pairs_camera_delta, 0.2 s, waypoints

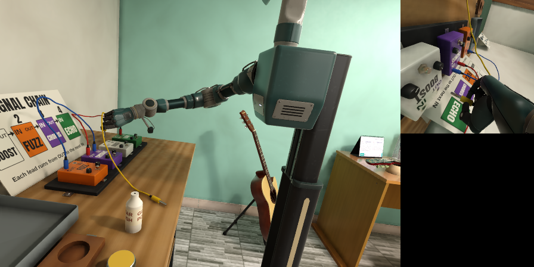R -426 -28 943, -95 27 13, -6 25 -97, 2, tips 20 35 106, 18 58 108, 6 45 63, -10 43 56, -22 42 51. Base. Camera 399, 12 -96 -26

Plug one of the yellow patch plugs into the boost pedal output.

position x=-2 y=+8 z=+3 rotation rx=+1.0 ry=-0.1 rz=+0.6 grip=-2 thumb thumb_x=+0 thumb_y=+6 thumb_z=-2 index index_x=+1 index_y=-6 index_z=-3 middle middle_x=+0 middle_y=-1 middle_z=+0 ring ring_x=+0 ring_y=+0 ring_z=+0 little little_x=+0 little_y=+0 little_z=+0 | base forward=+0 left=+0 turn_left=+0.0
